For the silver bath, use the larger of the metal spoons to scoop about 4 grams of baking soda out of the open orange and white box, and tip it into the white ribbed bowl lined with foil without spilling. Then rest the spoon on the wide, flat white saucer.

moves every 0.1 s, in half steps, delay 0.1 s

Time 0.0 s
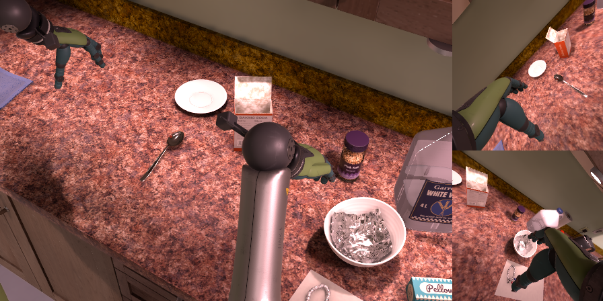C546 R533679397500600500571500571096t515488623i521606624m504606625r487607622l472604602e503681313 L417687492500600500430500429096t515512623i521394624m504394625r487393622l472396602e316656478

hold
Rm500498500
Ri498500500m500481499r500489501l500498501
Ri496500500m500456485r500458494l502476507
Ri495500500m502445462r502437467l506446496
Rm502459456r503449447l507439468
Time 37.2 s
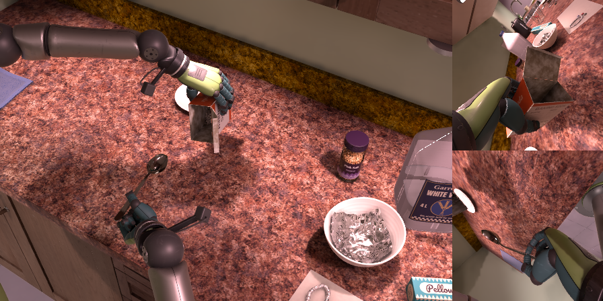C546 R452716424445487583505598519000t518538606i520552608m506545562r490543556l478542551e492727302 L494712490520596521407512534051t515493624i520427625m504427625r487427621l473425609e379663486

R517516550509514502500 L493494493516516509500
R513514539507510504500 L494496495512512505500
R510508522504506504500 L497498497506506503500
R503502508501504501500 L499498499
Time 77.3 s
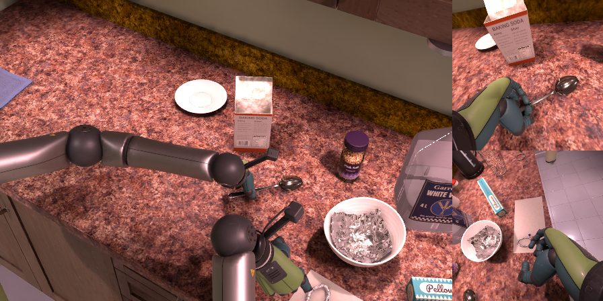C546 R536716383527567569554548431018t517524606i517571608m506544575r490541566l479539560e499701290 L520754458536593494517487402000t518465607i519448606m507455562r490457556l478458550e423709454

hold
Lt502488492i501505498
L500498500
hold
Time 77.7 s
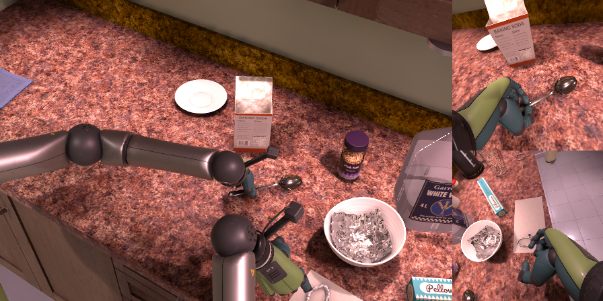C546 R536716383527567569554548431018t517524606i517571608m506544575r490541566l479539560e499701290 L520753458536593494517487402000t518465607i519448606m507455562r490457556l478458550e423708454

L497496500
L487484496
L473472494
L457470497500502500500
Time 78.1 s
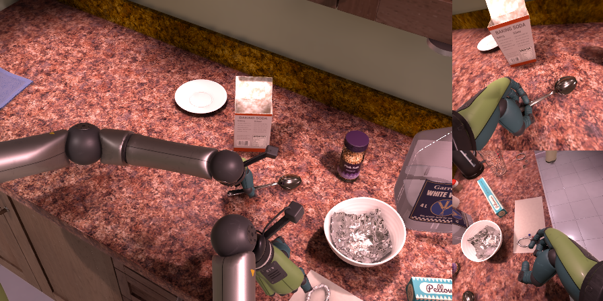C546 R536716383527567569554548431018t517524606i517571608m506544575r490541566l479539560e499701290 L519752457536593494517487402000t518465607i519447606m507455562r490457556l478458550e423708455

L445476504
L428486514500504500500
L416494521500506500500e430508563
L408496528499506501500e421506564
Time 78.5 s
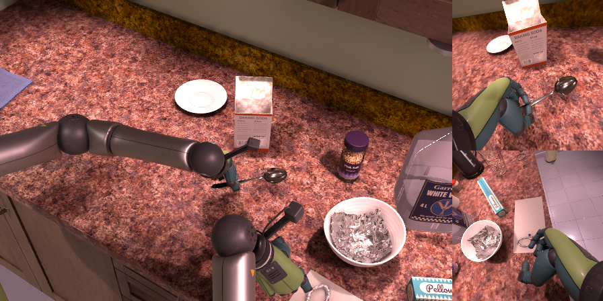C546 R536716383527567569554549431018t517524606i517571608m506544575r490541566l479539560e499701290 L507746458536593493515487402000t518465607i519447606m507455562r490457556l478458550e414709465

L407496529499506501500e418506558
L410496532e416504551
L414496541500502500500e418500547
L421494552i501505499e417494541
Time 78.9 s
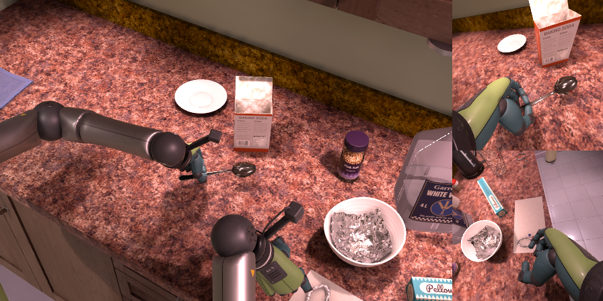C546 R536716383527567569554549431018t517524606i517571608m506544575r490541566l479539560e499701290 L487745464536593492512487402000t518465607i519447606m507455562r490457556l478458550e396710477

L428494562499498501500e418492537
L437492570499496501500e426488528
L447494576500494500500e432486525
L458494583500492500500
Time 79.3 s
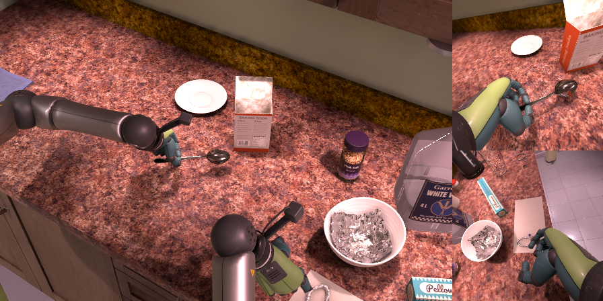C546 R536716383527567569554549431018t517524606i517571608m506544575r490541566l479539560e499701290 L471744477536593492513486402000t518465607i520447607m507455562r490457556l478458550e378709485

L468492587500490500500
L480494585501490501500
L493494583500490500500t502488491
L504496582500490500500
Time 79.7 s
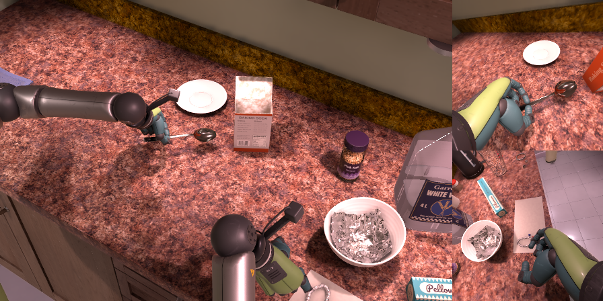C546 R536716383527567569554548431018t517524606i517571608m506544575r490541566l479539560e499701290 L464743495536593494519486403000t518465607i520447607m507455562r490457556l478458550e368706488

L509496580500490500500e509488502
L514496580501490499500e516486501
L515496578501490499500
L518498578501490501500
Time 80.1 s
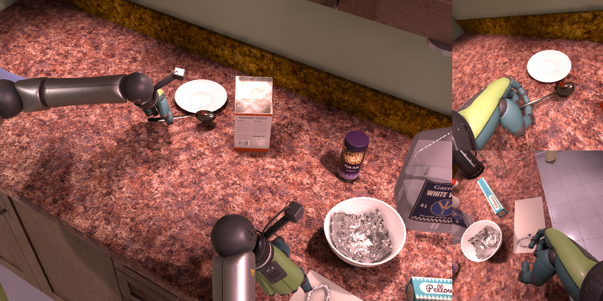C546 R536716383527567569554548431018t517524606i517571608m506544575r490541566l479539560e499701290 L466742513536593496526486405000t518464606i520446608m507455562r490457556l478458550e370704489

L518496578503490500500
L518496578501490499500
L515496576501490499500
L515496564501492499500
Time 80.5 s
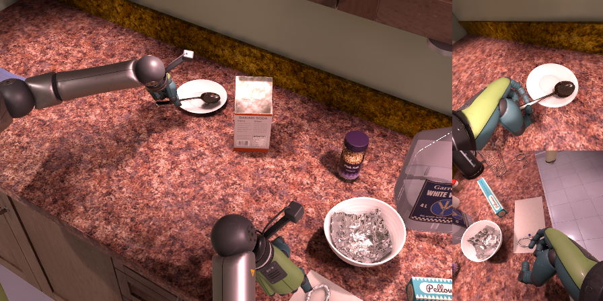C546 R536716383527567569554548431018t517524606i517571608m506544575r490541566l479539560e499701290 L469741530536593499533486407000t518464606i520446608m507455562r490457556l478458550e377703487

L511498545500494500500
L506498524
L502500507501498499500
L500500500
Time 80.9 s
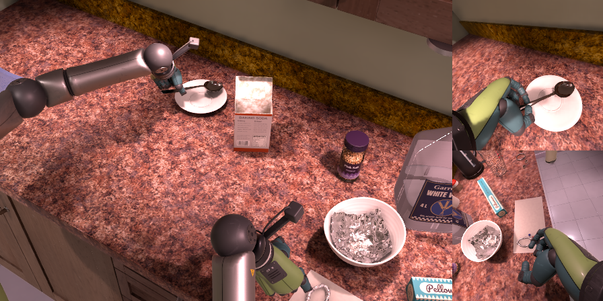C546 R536716383527567569554548431018t517524606i517571608m506544575r490541566l479539560e499701290 L471741541536593500537486408000t518464606i520446608m507455562r490457556l478458550e384701486

L500500500
L500502500
L499510499504498496500
L496518496508498488500
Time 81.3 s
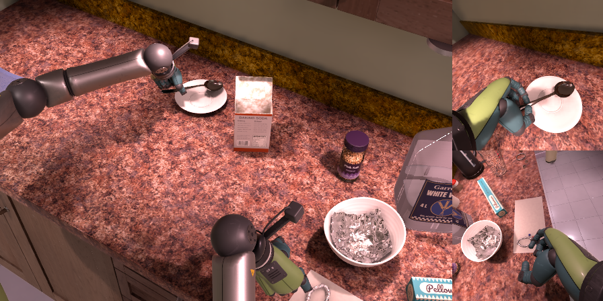C546 R536716383527567569554548431018t517524606i517571608m506544575r490541566l479539560e499701290 L471741541537593501538486408000t518464606i520446608m507455562r490457556l478458550e384701486

L491524495508496485500
L491526495506496484500e464516508
L494526495506498487500
L496526496504498490500
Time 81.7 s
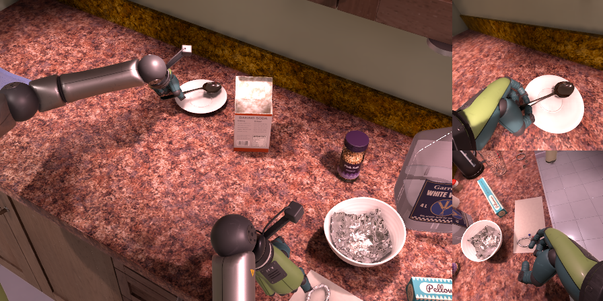C546 R536716383527567569554548431018t517524606i517571608m506544575r490541566l479539560e499701290 L470746540545589507539488409000t518464606i520446608m507455562r490457556l478458550e377705487

L496524499503498494500
L500520500
L500512500
hold
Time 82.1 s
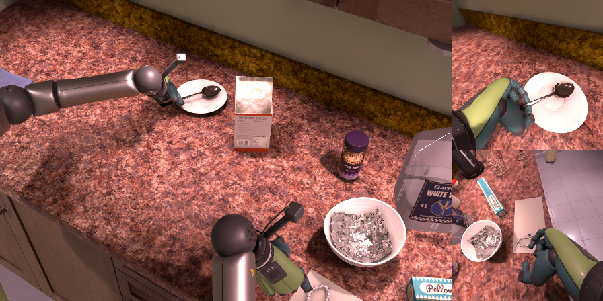C546 R536716383527567569554548431018t517524606i517571608m506544575r490541566l479539560e499701290 L470750540549587510539488409000t518464606i520446608m507455562r490457556l478458550e374708487

hold
hold
L500504500
L500506500
L500506500
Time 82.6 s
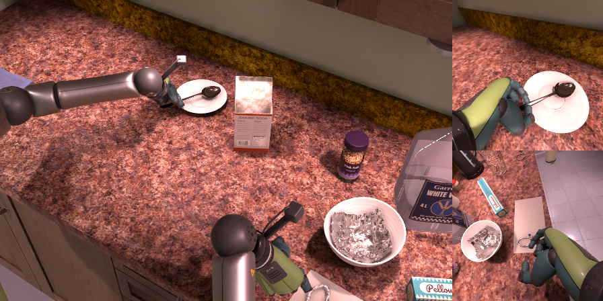C546 R536716383527567569554548431018t517524606i517571608m506544575r490541566l479539560e499701290 L470752540549587510539488409000t518464606i520446608m507455562r490457556l478458550e374708487

hold
hold
hold
Lt501494496i500503498
Lt501500500i500501500
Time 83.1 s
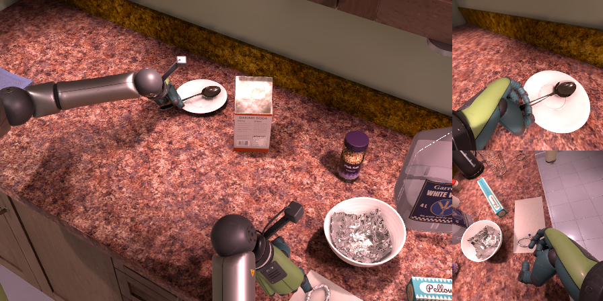C546 R536716383527567569554548431018t517524606i517571608m506544575r490541566l479539560e499701290 L470752540549587510539488409000t518464606i520446608m507455562r490457556l478458550e374708487

Lt500501500i500499500
Lt500502500i500498500
Lt500502499i500497500
Lt500503500i500496500
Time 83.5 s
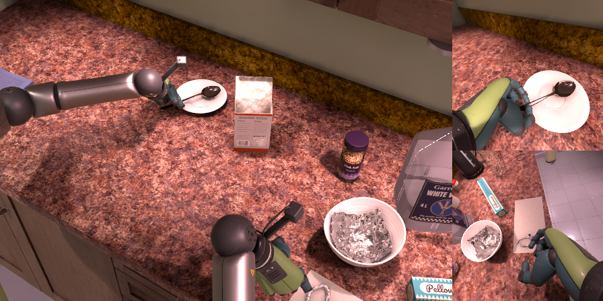C546 R536716383527567569554548431018t517524606i517571608m506544575r490541566l479539560e499701290 L470752540549587510539488409001t518466607i520445607m507455562r490457556l478458550e374708487

Lt499507500i498488500m500501504r500501504l500502503
Lt498510501i497482500m500502507l500501503
Lt499508501i497482500m500501508r500502507l501502506
Lt499504500i497487499m500501507r500500504l501501503
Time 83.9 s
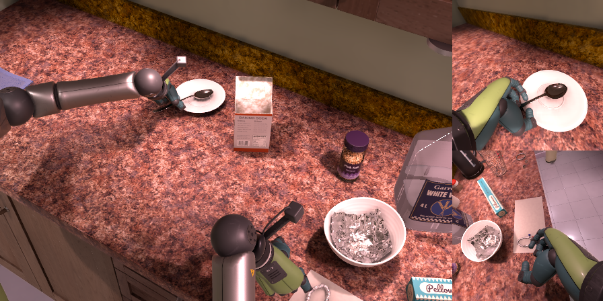C546 R536716383527567569554548431018t517524606i517571608m506544575r490541566l479539560e499701290 L470752540549587510539488409010t518471606i519438607m507456564r490458558l478459552e374708487

Lm499500505r500499503
Li498498500r500500502l500500502
Li499501501r500500503
Li499503501m500500501r500501503
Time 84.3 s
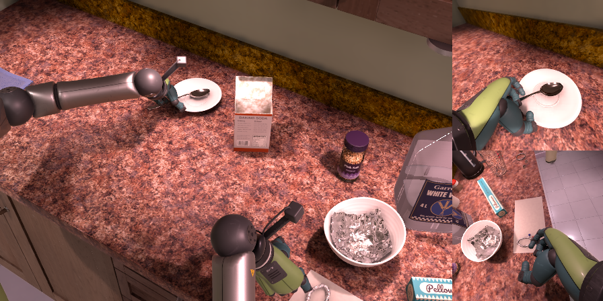C546 R536716383527567569554548431018t517524606i517571608m506544575r490541566l479539560e499701290 L470752540549587510539488409023t517477607i516422606m506457573r490458563l479460556e374708487

Li499504501r500501502l500500502
Li499505501
Li499504501
Li499504500
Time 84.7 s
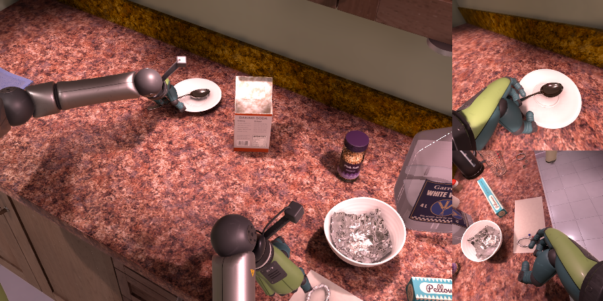C546 R536716383527567569554548431018t517524606i517571608m506544575r490541566l479539560e499701290 L470752540549587510539488409021t517477606i516426608m506457574r490459566l478460559e374708487

hold
Li499502499
hold
Li499501500
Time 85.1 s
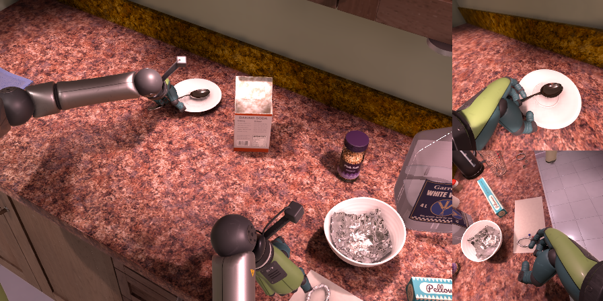C546 R536716383527567569554548431018t517524606i517571608m506544575r490541566l479539560e499701290 L470752540549587510539488409019t517477606i517429608m506457574r490459566l478460559e374708487

Li499501500
hold
hold
hold
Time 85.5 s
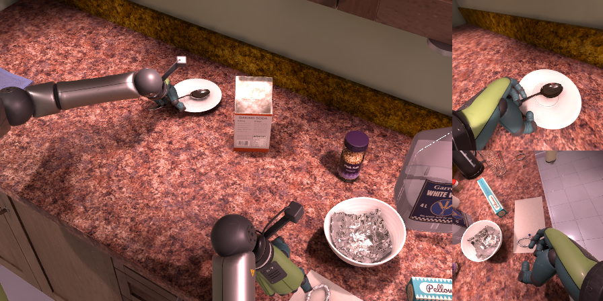C546 R536716383527567569554548431018t517524606i517571608m506544575r490541566l479539560e499701290 L470752540549587510539488409019t517477606i517430608m506457574r490459566l478460559e374708487

L500494500
L500480500
L500466500i499500500
L497464497i500499500
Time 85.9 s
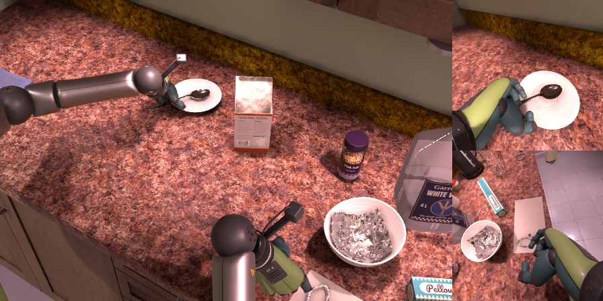C546 R536716383527567569554548431018t517524606i517571608m506544575r490541566l479539560e499701290 L470749540549586510539488409019t517477606i517430608m506457574r490459566l478460559e374708487

L490464493
L480460490
L467454483
L456448477e453476514
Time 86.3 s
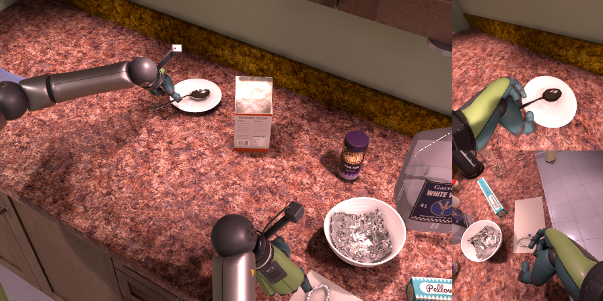C546 R536716383527567569554548431018t517524606i517571608m506544575r490541566l479539560e499701290 L467741538549586510539488409019t517477606i517429608m506457574r490459566l478460559e371705488

L453446474
L453448474
L461456478
L469466483
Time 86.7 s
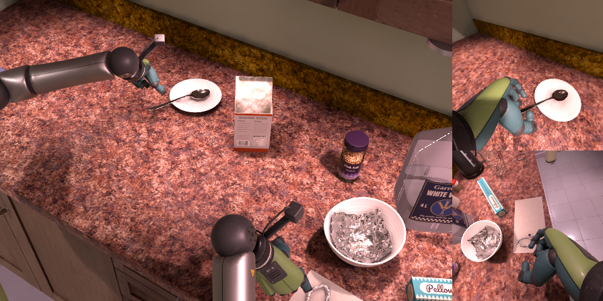C546 R536716383527567569554548431018t517524606i517571608m506544575r490541566l479539560e499701290 L457729532549586510539488409019t517477606i517429608m506457574r490459566l478460559e361701490

L481480491
L493492496
hold
hold
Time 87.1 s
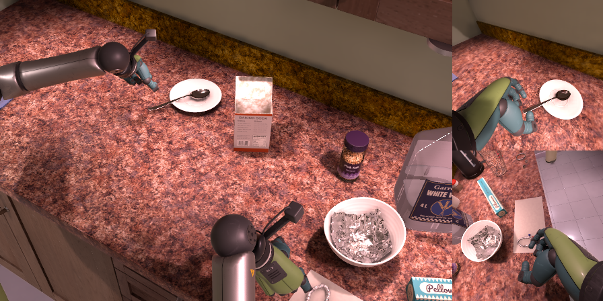C546 R536716383527567569554548431018t517524606i517571608m506544575r490541566l479539560e499701290 L454726531549586510539488409019t517477606i517429608m506457574r490459566l478460559e357699491

hold
hold
hold
hold
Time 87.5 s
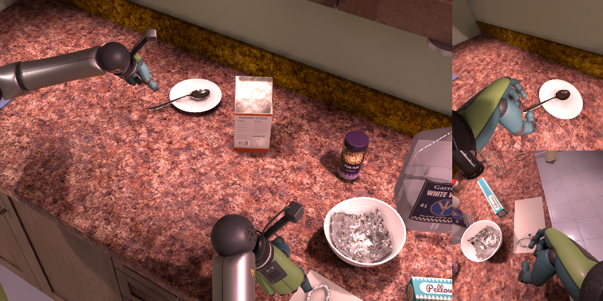C546 R536716383527567569554548431018t517524606i517571608m506544575r490541566l479539560e499701290 L454726531549586510539488409019t517477606i517429608m506457574r490459566l478460559e357699491

hold
hold
hold
hold
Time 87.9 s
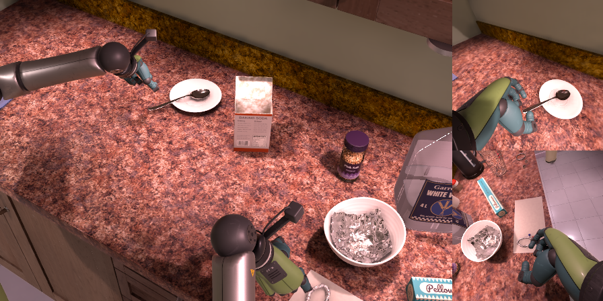C546 R536716383527567569554548431018t517524606i517571608m506544575r490541566l479539560e499701290 L454726531549586510539488409019t517477606i517429608m506457574r490459566l478460559e357699491

done
